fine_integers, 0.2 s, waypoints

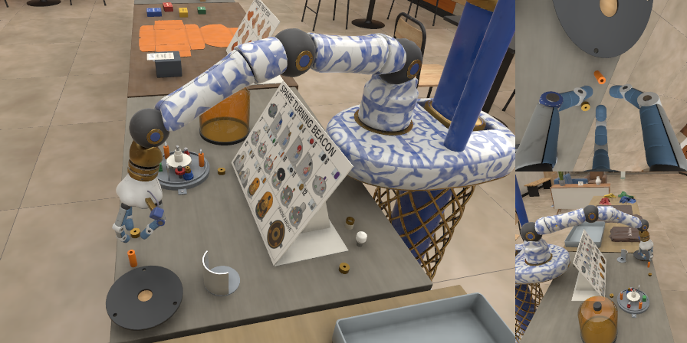R 740 203 93, 26 9 -96, 95 -18 24, 30, tips 0 -23 146, 20 11 146, -20 11 147. Base. Camera 635 848 722, -20 -77 -60, -97 23 4
73969,20323,9312,23043,19432,3886,2953,0,-2283,14638,1983,1137,14635,-1964,1121,14658,0,0,0

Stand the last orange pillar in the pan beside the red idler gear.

74713,21590,8156,23047,19324,4149,2936,0,-2205,14639,1927,1124,14630,-1915,1118,14659,2,5,-2
